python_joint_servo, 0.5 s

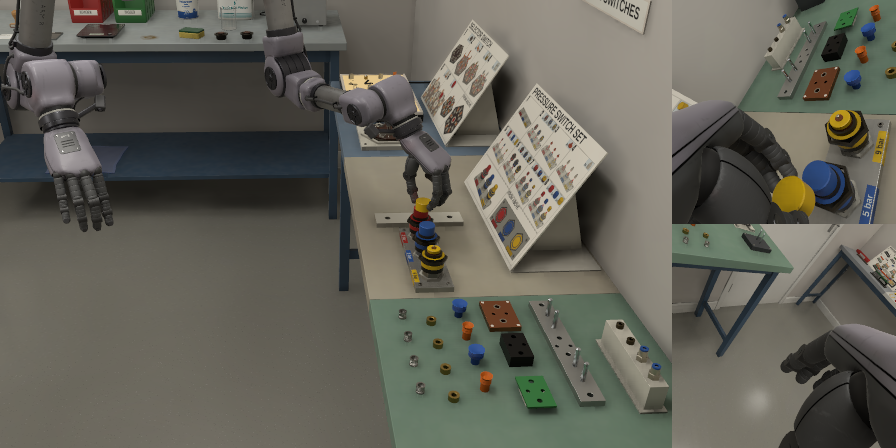R joints -22 12 135 6 -76 8, 350 -300 213, 0 0 -100, 100 0 0, 96, tips 15 -12 123, 26 105 124, 5 106 125, -16 106 122, -40 102 103. L joints 4 3 94 -9 -63 21, 505 319 126, 0 0 -100, -95 -31 0, 24, tips 15 -27 124, 22 -67 125, 5 -65 125, -12 -43 55, -28 -41 50. Torso joints 694. Base. Camera 1472 -542 781, -73 48 -49, 55 84 1
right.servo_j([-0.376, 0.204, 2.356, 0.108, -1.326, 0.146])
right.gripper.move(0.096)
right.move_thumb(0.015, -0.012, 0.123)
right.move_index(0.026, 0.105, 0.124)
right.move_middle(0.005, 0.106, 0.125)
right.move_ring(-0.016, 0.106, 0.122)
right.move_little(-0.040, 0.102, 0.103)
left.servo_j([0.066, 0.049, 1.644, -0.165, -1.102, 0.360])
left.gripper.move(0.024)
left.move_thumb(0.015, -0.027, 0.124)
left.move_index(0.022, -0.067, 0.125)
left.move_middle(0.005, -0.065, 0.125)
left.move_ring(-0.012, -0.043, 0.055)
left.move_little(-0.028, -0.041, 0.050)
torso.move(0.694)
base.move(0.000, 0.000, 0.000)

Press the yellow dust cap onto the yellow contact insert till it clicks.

right.servo_j([-0.378, 0.206, 2.357, 0.111, -1.326, 0.149])
left.servo_j([0.322, -0.022, 1.282, -0.117, -0.964, 0.162])
left.gripper.move(0.009)
left.move_thumb(0.018, -0.058, 0.112)
left.move_index(0.021, -0.050, 0.120)
left.move_middle(0.005, -0.051, 0.119)
